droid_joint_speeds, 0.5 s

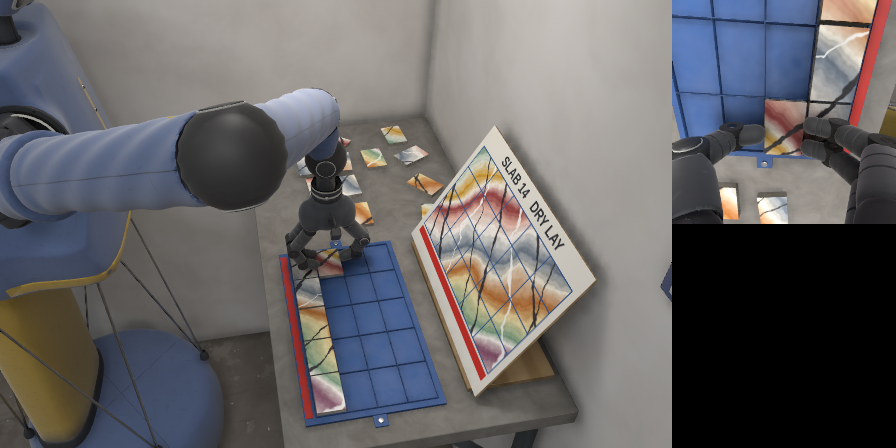R joints 124 37 -127 128 -62 12 -9, 603 -183 858, 0 0 -100, -100 -7 0, 43, tips 0 -34 159, 15 32 160, -15 32 160. Torso joints 557. Base. Camera 539 -1137 1810, 6 74 -66, 100 -10 -1

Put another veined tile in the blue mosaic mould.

[0.01, 0.00, 0.01, 0.00, -0.01, 0.02, 0.00, 0.67, 0.000, -0.002, 0.000, 0.000, 0.004, 0.004, 0.000, 0.004, 0.002, 0.000, 0.000, 0.000, 0.000]
